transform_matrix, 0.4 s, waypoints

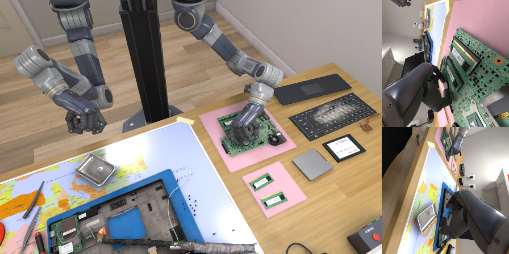R 534 -128 111, 57 -7 -82, 12 99 0, 14, tips 17 26 106, 17 68 108, 6 43 74, -10 40 66, -22 39 59. L 538 368 8, 62 18 -76, -28 96 0, 9, tips 17 -29 107, 18 -63 108, 6 -45 63, -10 -43 57, -22 -42 52. Camera 961 145 678, -61 5 -79, 8 100 0
right matrix: -0.814 0.119 0.568 0.534 0.098 0.993 -0.068 -0.128 -0.572 0.000 -0.820 0.111; gripper: 0.014; thumb: 0.017 0.026 0.106; index: 0.017 0.068 0.108; middle: 0.006 0.043 0.074; ring: -0.010 0.040 0.066; little: -0.022 0.039 0.059
left matrix: -0.734 -0.276 0.621 0.538 -0.209 0.961 0.180 0.368 -0.647 0.003 -0.763 0.008; gripper: 0.009; thumb: 0.017 -0.029 0.107; index: 0.018 -0.063 0.108; middle: 0.006 -0.045 0.063; ring: -0.010 -0.043 0.057; little: -0.022 -0.042 0.052

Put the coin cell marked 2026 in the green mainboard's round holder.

right matrix: -0.815 0.108 0.570 0.533 0.088 0.994 -0.064 -0.128 -0.573 -0.002 -0.819 0.111; index: 0.017 0.067 0.108
left matrix: -0.734 -0.276 0.621 0.538 -0.209 0.961 0.180 0.369 -0.646 0.003 -0.763 0.012; gripper: 0.014; thumb: 0.017 -0.028 0.108; index: 0.018 -0.066 0.108; middle: 0.006 -0.045 0.064; little: -0.022 -0.041 0.051
